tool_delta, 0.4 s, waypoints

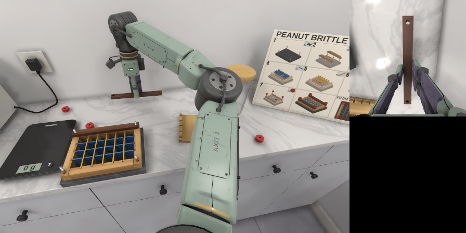R -158 382 562, 0 100 0, -14 0 99, 19. Base. Head 9 43. Camera 449, 0 68 73, 100 0 0

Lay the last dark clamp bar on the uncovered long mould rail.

R523412450500500500481 B500500500
